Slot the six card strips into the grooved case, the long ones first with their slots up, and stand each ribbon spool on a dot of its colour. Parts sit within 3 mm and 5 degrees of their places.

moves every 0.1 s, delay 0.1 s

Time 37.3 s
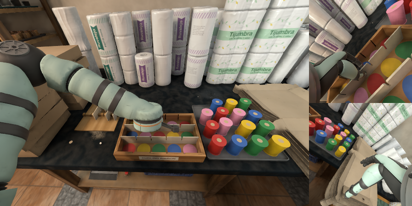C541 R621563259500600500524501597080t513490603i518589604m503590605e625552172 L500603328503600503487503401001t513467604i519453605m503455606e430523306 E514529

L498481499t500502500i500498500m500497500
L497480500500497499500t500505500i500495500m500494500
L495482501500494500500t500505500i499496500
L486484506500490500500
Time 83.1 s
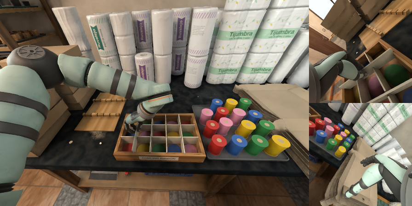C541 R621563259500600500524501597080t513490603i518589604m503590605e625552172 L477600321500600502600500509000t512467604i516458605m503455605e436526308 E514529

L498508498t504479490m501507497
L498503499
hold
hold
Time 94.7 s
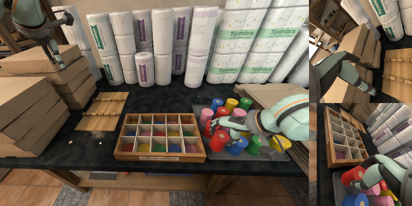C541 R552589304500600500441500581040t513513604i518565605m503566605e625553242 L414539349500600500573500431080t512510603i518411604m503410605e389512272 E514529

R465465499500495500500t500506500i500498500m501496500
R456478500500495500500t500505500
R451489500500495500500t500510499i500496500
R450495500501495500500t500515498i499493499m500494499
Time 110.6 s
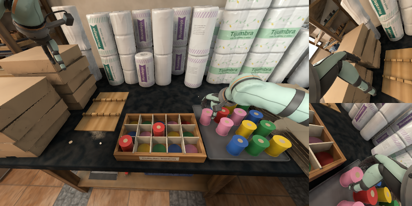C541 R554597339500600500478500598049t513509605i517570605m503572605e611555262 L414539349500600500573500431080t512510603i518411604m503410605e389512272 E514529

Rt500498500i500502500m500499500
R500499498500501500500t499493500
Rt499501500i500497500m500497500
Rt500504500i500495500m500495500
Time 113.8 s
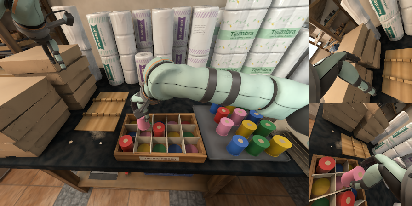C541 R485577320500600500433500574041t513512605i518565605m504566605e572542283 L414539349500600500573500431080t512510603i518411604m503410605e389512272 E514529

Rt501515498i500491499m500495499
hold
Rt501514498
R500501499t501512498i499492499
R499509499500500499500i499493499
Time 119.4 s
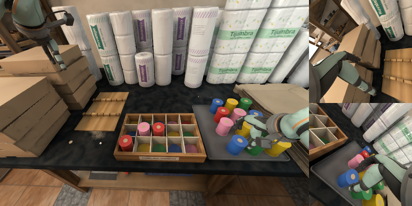C541 R570591304500600501504499600059t513503605i518575606m503576605e628540234 L414539349500600500573500431080t512510603i518411604m503410605e389512273 E514529

R500517499t500504500m500498500
R500516498t501518499i499489500m500494500
R500509498t500501500i500499500m500499500
Rt501515498i500489499m500493499
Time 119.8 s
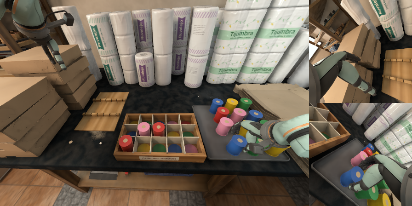C541 R570597304500600500505500600051t513509605i518572606m503573605e628543234 L414539349500600500573500431080t512510603i518411604m503410605e389512272 E514529

Rt500494500i500502500m501500500
Rt500498500i500501500m500498500
Rt500506499i500496499m500498500
Rt501524496i500484498m500492499
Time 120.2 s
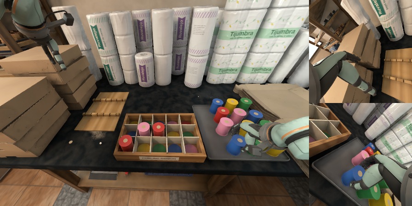C541 R570598304500600500505500600047t513510605i518570606m504570605e628544235 L414539349500600500573500431080t512510603i518411604m503410605e389512273 E514529

Rt503537488i499475494m500487497
R500497499t504539485i499473493m500486496
R499488499500499500500t504536487i499474494m501486497
R498476499500497500500t503531490i499478495m501488497
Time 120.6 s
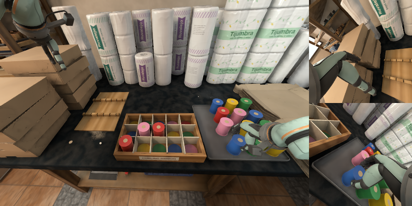C541 R570597304500600500504500600039t513515604i518567605m503568605e628543234 L414539349500600500573500431080t512510603i518411604m503410605e389512272 E514529

R494462500500494500500t502525493i499482496m501491498
R487453502500491500500t501518496i499487498m500494499
R474458504500489500500t501513498i500490499m500495500
R462469505500488500500t501510499i500493500m500497500
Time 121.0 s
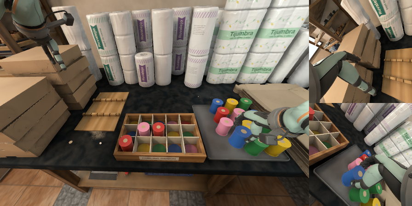C541 R565581305500600500494500600040t513514605i517567605m503568605e625536237 L414539349500600500573500431080t512510603i518411604m503410605e389512273 E514529

R454481507500488500500t501508499i500495500
R449491508500487500500t501506499i500496499m500498499
R446496508500488501500t501505499i500496499
R446498508500489501500t501509498i500493499m501497499
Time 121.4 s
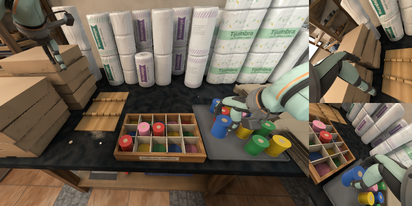C541 R544574308501600500475501597042t513513605i518567605m503568605e615534254 L414539349500600500573500431080t512510603i518411604m503410605e389512272 E514529

R446499508501490500500t501516497i499490499m501495499
R446499507501490501500t502525494i499484498m500492499
R446499507500490501500t502529492i499481496m500490498
R446499508501490501500
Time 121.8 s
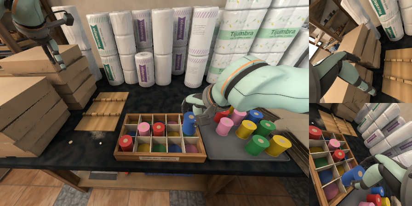C541 R523574312501600500461501592040t513514604i518567605m503568605e603534267 L414539349500600500573500431080t512510603i518411604m503410605e389512272 E514529

R446499509501490501500t502525494i499483497m501491499
R446499508501490501500t501521496i499486498m501493499
R446499508501490501500t501517497i500489499m500495499
R447499508501489501500t501512498i500492499m500496499
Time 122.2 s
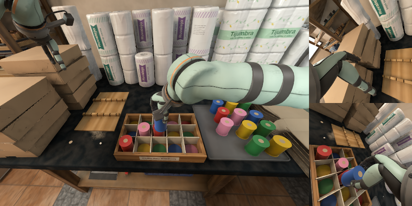C541 R498574316501600499447501585040t513514604i518566605m503567605e583535278 L414539349500600500573500431080t512510603i518411604m503410605e389512272 E514529

R451500508501489501500t500509498i500494499m500497499
R457501507501489501500t500507499i499495499m500498499
R467505505501493501500t500509499
R479507504t501514498i499492499m500496499
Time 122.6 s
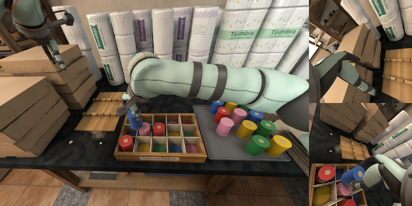C541 R476575319501600499434501575041t513513604i518567605m503568605e563538284 L415539349500600500573500431080t512510603i518411604m503410605e389512272 E514529

R490504502t502521496i500487498m501493499
Rt502526493i500483497m501491498
R502499499t502525494
Rt502523494i499484497
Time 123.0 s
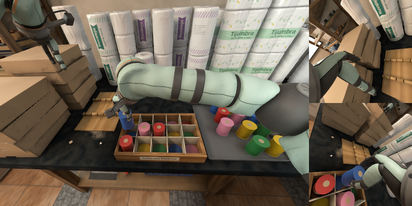C541 R470577320500600500432500574040t513514604i518567605m504568605e558540284 L415539349500600500573500431080t512510603i518411604m503410605e390512272 E514529

Rt502520496i499486498m500492499
Rt501517496i499488498m500494499
Rt501514498i499490499m500495500
Rt501512498i499492499m500496499
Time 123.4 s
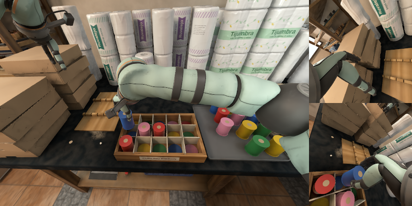C541 R470577321500600500432500574040t513514604i518567605m503568605e558540284 L415539349500600500573499431080t512510603i518411604m503410605e389512272 E514529

Rt501510498i499493499
hold
R501503498t501512498
R501510497499500500500t501518497i500489499m501495499
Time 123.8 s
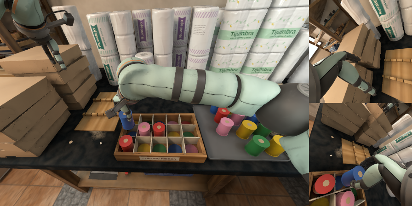C541 R470577321500600500432500574041t513513604i518567605m503567605e558541284 L415539349500600500573499431080t512510603i518411604m503410605e389512272 E514529

R501519497t502524495i500485498m501492499
R501529498t502525494i499484497
R501530499t501523494i499485497
R501524499t501520496i499487498m500493499
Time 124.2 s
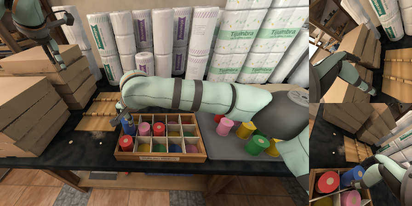C541 R470586320500600499432501574040t513514604i518567605m504568605e558546285 L415539349501600500573499431080t512510603i518411604m503410605e389512272 E514529

R501517498t501517497i499488499m500494499
R500511498t501514498i499490499m500495499
R500507498t500507499i500495499m500497499
Rt500501500i501500500m501500500
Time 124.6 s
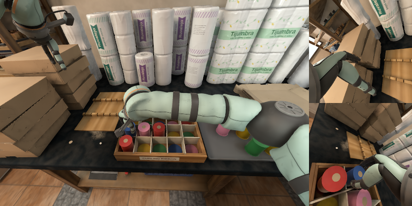C541 R470596320500600499432501574041t513514605i517567606m503568605e558552285 L415539349500600500573500431080t512510603i518411604m503410605e389512272 E514529

R501499499500500499500t500500499i500501500m500501500
Rt500499500i500502500m500502500
R501499499500500500500t500499500i500502500m500503500
Rt500498500i500503500m500503500
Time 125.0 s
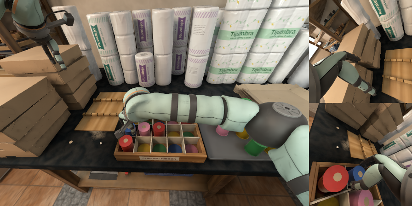C541 R470596320501600499432501574045t513511604i518569605m503569605e558552285 L415539349500600500573499431080t512510603i518411604m503410605e389512272 E514529

Rt500494500i500505500m500505500
Ri500503500m500502500
Rt500496500
hold
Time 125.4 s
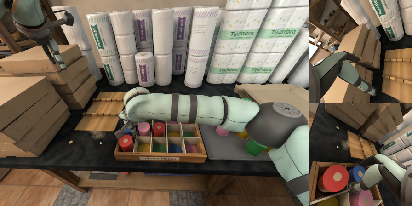C541 R470596320501600499432501574054t513506604i518573605m504573605e558552285 L415539349500600500573500431080t512510603i518411604m503410605e389512272 E514529

R501493499t500497500i500503500m500503500
R501485499
R503479498
R506476498
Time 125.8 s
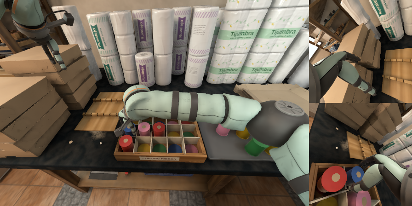C541 R470592320501600499433501574058t513504604i518575606m503575605e559549285 L415539349500600500573499431080t512510603i518411604m503410605e389512272 E514529

R517477499500501500500
R536483501500502500500
R549490501500502500500
R554496501500502500500 L502498499500501501500
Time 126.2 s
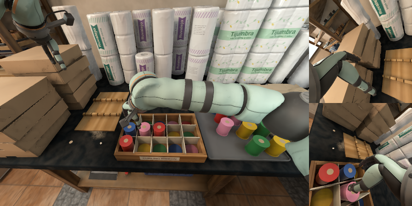C541 R479585321501600499434501575059t513503604i518575606m503576605e567545284 L415539349501600500573499431080t512510603i518411604m503410605e390512272 E514529

R554499502500502500500
R554499501500502500500
R554499501500502500500
R554499501499502500500
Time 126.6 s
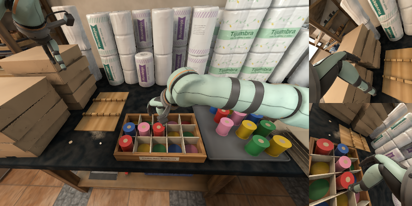C541 R502584322500600500436500577059t513503604i518575606m503576605e587546279 L414539349500600500572500431080t512510603i518411604m503410605e389512272 E514529

R555499501499502499500
R555499502500502499500
R554499502500502500500
R553499501500502500500
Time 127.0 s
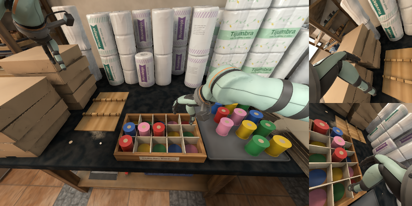C541 R526584323500600500438500579059t513503604i518575606m503576605e605548268 L414539349500600500572500431080t512510603i518411604m503410605e389512272 E514529

R554499501500502499500
R554499501500502500500
R553501502500502500500
R551504502500502500500
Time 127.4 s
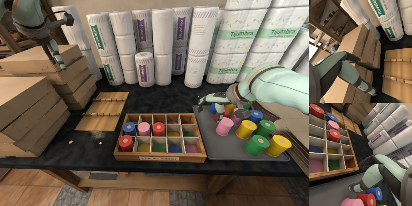C541 R550584324499600500441500580059t513503604i518575606m503576605e617549255 L414539349500600500572500431080t512510603i518411604m503410605e389512272 E514529

R541509501500502500500
R525513500
R512511500
R504505499
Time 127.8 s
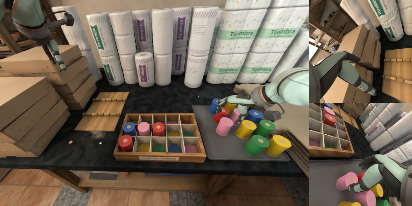C541 R567589325499600500442499582059t513503604i518575606m503576605e623551246 L414539349500600500572500431080t512510603i518411604m503410605e389512272 E514529

hold
hold
hold
hold
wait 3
